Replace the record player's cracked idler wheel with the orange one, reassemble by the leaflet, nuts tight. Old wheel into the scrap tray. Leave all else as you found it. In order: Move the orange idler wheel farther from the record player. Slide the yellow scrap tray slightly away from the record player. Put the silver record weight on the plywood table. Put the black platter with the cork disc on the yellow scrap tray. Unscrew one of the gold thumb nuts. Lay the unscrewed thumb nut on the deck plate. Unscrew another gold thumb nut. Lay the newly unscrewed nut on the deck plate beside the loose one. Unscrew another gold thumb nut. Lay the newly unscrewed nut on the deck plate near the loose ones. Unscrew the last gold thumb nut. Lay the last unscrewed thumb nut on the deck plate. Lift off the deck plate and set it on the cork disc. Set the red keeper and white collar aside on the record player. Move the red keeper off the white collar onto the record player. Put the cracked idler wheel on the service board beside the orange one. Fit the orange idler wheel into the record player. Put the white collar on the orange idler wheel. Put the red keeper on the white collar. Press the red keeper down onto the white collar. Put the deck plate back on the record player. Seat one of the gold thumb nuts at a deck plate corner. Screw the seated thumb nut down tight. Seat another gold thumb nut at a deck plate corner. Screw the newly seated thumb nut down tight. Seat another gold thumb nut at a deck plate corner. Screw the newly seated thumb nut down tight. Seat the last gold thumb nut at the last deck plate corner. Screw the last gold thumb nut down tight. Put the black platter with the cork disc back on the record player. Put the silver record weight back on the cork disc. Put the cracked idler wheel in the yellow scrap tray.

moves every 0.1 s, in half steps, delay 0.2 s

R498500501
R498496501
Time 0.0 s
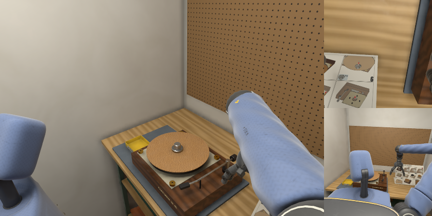C528 R565654379500600500443500582152t500408677i515590678m485590678e533555274

R496490502e500490500
R496478500e502478499
R496468500e502468499
R498460501e502462499
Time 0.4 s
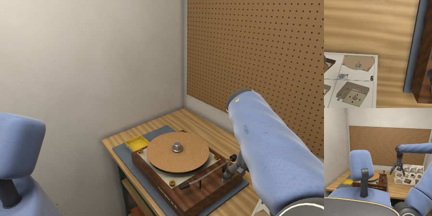C528 R565652379500600500443500582152t500408677i515590678m485590678e533554274

R498452501e500458500
R496446502e498454501
R496450502e498456501
R498454501e500458500
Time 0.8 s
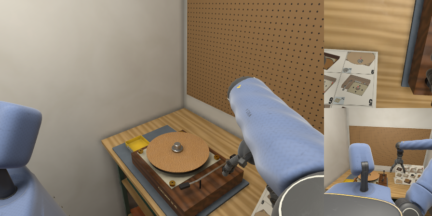C528 R565643379500600500443500582152t500408677i515590678m485590678e533546274

R497458499e500460500
R496460500e502460499
R496460502e502460499
R496462502e503460501
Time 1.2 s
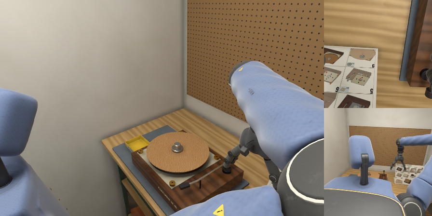C528 R565633379500600500443500582152t500408677i515590678m485590678e532537274

R498458501e502458499
R497456499e502458499
R496456500e500458500
R496460502e500460500
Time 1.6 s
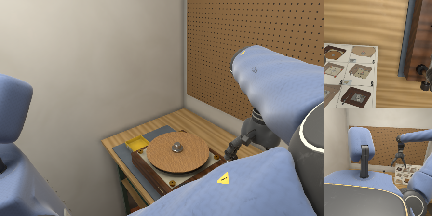C528 R565624379500600500443500582152t500408677i515590678m485590678e533528274

R496460502e500462500
R498462501e502464499
R496462500e502462499
R496460500e502460499
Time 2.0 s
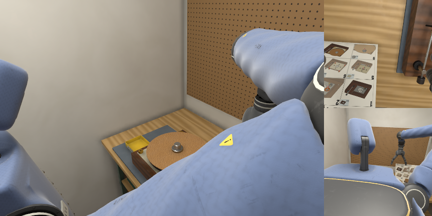C528 R565615379500600500443500582152t500408677i515590678m485590678e532519274

R496456502e500458500
R498458501e503460501
R498460501e502460499
R496462502e502462499
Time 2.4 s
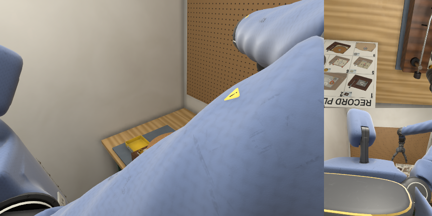C528 R565606379500600500443500582152t500408677i515590678m485590678e532510274

R496470500e504466500
R496480500e506474499
R496490502
hold
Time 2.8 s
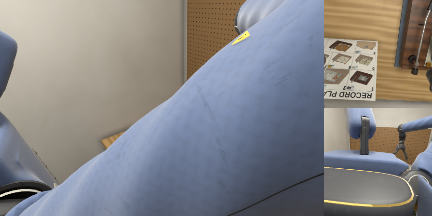C528 R565599379500600500443500582152t500408677i515590678m485590678e533502274

hold
hold
hold
hold
R497496499
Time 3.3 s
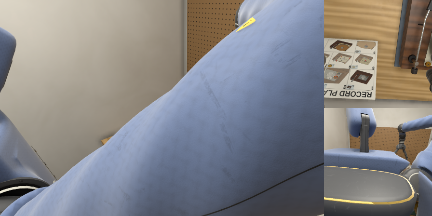C528 R565599379500600500443500582152t500408677i515590678m485590678e533500274

R497486499e500488500
R496476502e502476499
R496466502e503466501
R496458500e500460500
R496450500e497456499
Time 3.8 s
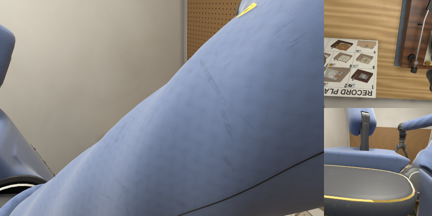C528 R565596379500600500443500582152t500408677i515590678m485590678e533497274

R496448502e498456501
R496452502e500458500
R496458502e502458499
R496456502e500456500
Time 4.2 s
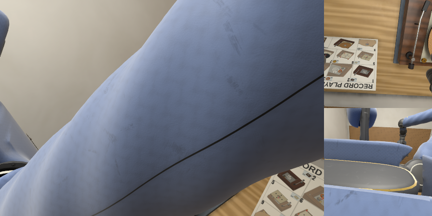C528 R565586379500600500443500582152t500408677i515590678m485590678e533488274

R496458500e502458499
R496454500e500458500
R498456501e500460500
R496458502e500462500
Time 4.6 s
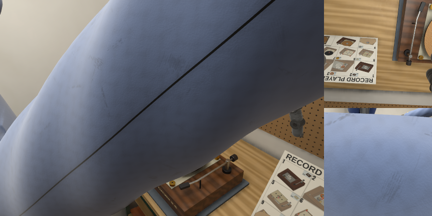C528 R565576379500600500443500582152t500408677i515590678m485590678e533479274

R496462500e502464499
R496462500e502462499
R496460502e502460499
R496458502e503460501
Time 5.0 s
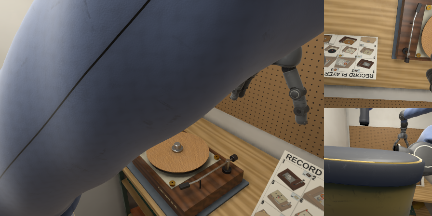C528 R565567379500600500443500582152t500408677i515590678m485590678e532470274

R496458502e502460499
R496460500e502460499
R496460500e502458499
R496456502e500456500
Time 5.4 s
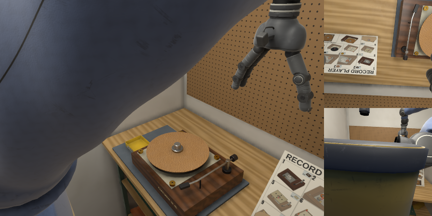C528 R565559379500600500443500582152t500408677i515590678m485590678e533461274

R496456502e500458500
R496458502e502460499
R496464500e504462498
R496472500e506466499
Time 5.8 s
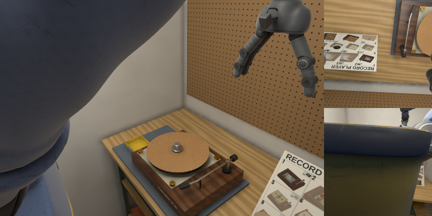C528 R565549379500600500443500582152t500408677i515590678m485590678e532452274

R496482500e504478500
R496492502
hold
hold
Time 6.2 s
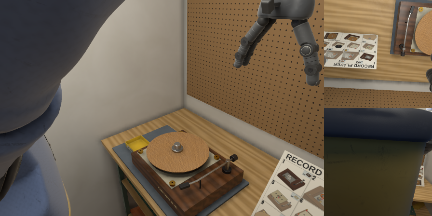C528 R565543379500600500443500582152t500408677i515590678m485590678e533445274

hold
hold
B500501501
B497506504
B491515509
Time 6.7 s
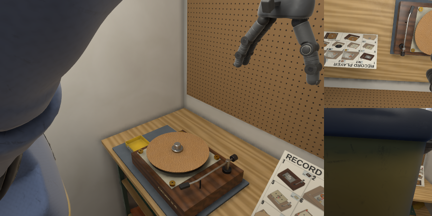C528 R565543379500600500443500582152t500408677i515590678m485590678e533445274

B485525515
B480534520
B475542525
B471549529
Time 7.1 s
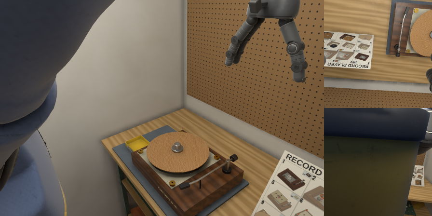C528 R558543386500600500441500581152t500408677i515590678m485590678e528445281

B468553532
B466556534
B466557535
B466556534
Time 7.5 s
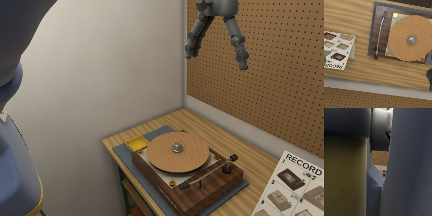C528 R532543410500600500434500576152t500408677i515590678m485590678e511445303

B468553532
B472548529
B476542525
B480534520
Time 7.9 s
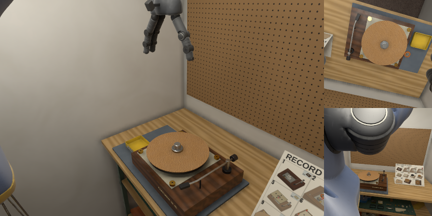C528 R499543436500600500427500569152t500408677i515590678m485590678e489445326

B486524515
B492513509
hold
hold
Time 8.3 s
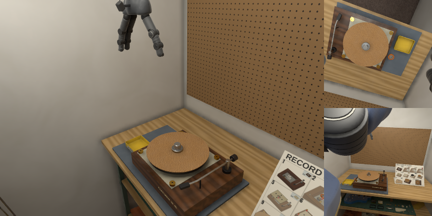C528 R477543450500600500423500564152t500408677i515590678m485590678e475445340

hold
hold
hold
hold
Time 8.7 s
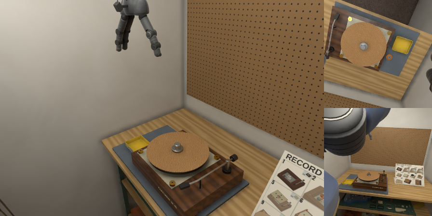C528 R476544450500600500423500564152t500408677i515590678m485590678e473445341

hold
E499500
E485503
E457507
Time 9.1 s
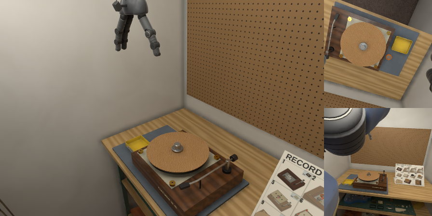C528 R476543450500600500423500563152t500408677i515590678m485590678e473445341

E422513
E391519
E373522
E371522
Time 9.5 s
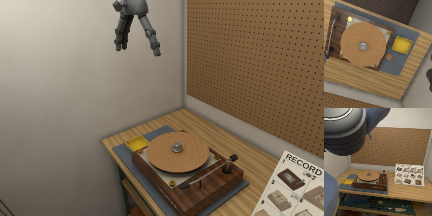C528 R476543450500600500423500564152t500408677i515590678m485590678e473445341

E386519
E416514
hold
hold
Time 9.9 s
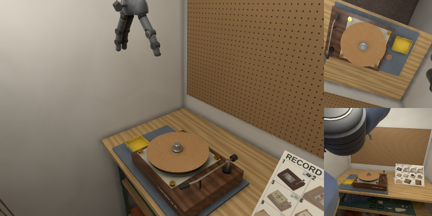C528 R476543450500600500423500564152t500408677i515590678m485590678e473445341

hold
hold
hold
hold
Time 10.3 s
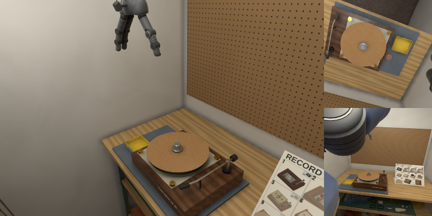C528 R476543450500600500423500564152t500408677i515590678m485590678e473445341

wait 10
Rt500499497i500497499m500497499
Rt500507502i500485504m500485504
Rt500531509i500471507m500471507
Rt500535510i500471506m500471506
Rt500528506i500471504m500471504
Rt500515502i500475501m500475501
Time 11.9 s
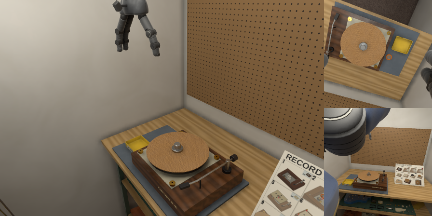C528 R476543450500600500423500564137t500417679i515577682m485577682e473445341

Rt500509499i500480499m500480499
Rt500509499i500485498m500485498
Rt500511498i500490497m500490497
Rt500513496i500491496m500491496
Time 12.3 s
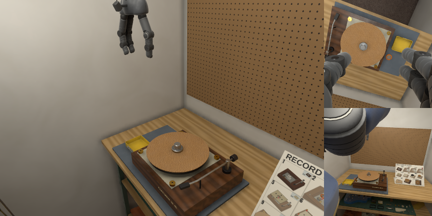C528 R476543450500600500423500564075t500446685i515544685m485544685e473445341

Rt500513495i500492496m500492496
Rt500513494i500493496m500493496
Rt500510495
hold
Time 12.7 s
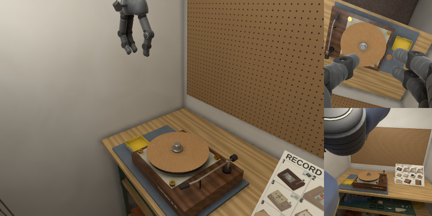C528 R476543450500600500423500564047t500462681i515531680m485531680e473445341

R493500500
R490500500
hold
hold
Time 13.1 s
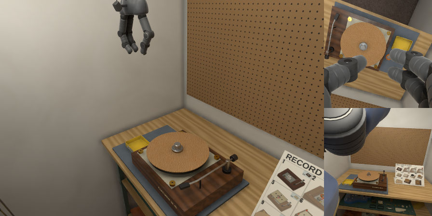C528 R475543450500600500423500564032t500471677i515526678m485526678e473445341

hold
R500526514500488500500t500487495i500514491m500514491
R504554534500476500500t500490489i500508482m500508482
R507574546500466500500t500495483e517522553
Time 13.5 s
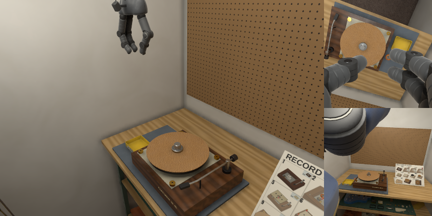C528 R475544451500600500422500563033t500471676i515527678m485527678e473445341

R507578551501464498500t500503487i500497491m500497491e516522555
R505582549501462498500t500505492i500492497m500492497e517528557
R505582549503462499500i500494499m500494499e529548556
R507582551503462499500t500503499i500494499m500494499e538562555
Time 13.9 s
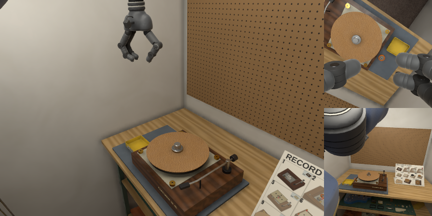C528 R477559461500600499409500542044t500466660i515532661m485532661e476449352

R508582552503462499500t500505501i500495500m500495500e534560557
R508584552503460499500t500503501i500501500m500501500e537568556
R507584551503460499500t500507498i500497499m500497499e529564556
R507582551503462499500t500502500i500499500m500499500e519556557
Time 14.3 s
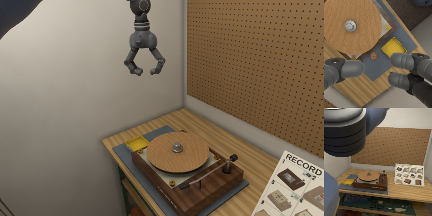C528 R480577472500600499401500514031t500471659i515524660m485524660e482459365

R507582551503462499500t500503498i500495499m500495499e522568556
R508582552503462499500t500509495i500490496m500490496e519568557
R508584552503462499500t500502499i500498499m500498499e512560557
R508582552502462497500t500499502i500503501m500503501e515570556
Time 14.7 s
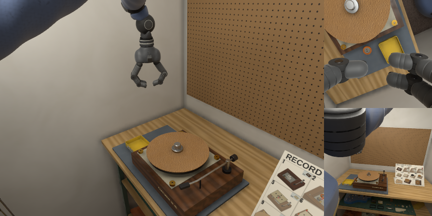C528 R482595483499600499401499486024t500475657i515522659m485522659e487472378

R507582551502462497500e512572557
R508582552503462499500i500503502m500503502e503562556
R508582552503462499500e505570554
R510582550503462499500e503572553
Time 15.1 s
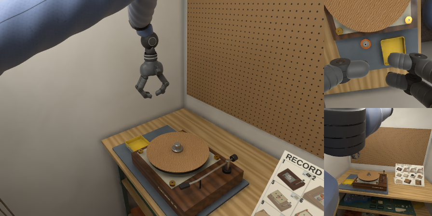C528 R485613494500600499409499459024t500476658i515522659m485522659e490486391

R508584552501462498500
R507582551502462497500e492566555
R506582548504462498500e496572545
R507584539503468499500e494568542
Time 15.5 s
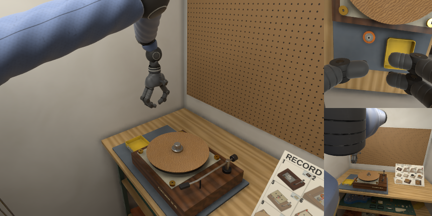C528 R487631505499600499424499435024t500476658i515523660m485523660e489500404

R505582532503474499500
R501582520502486497500
R499582512502494497500
R498582503
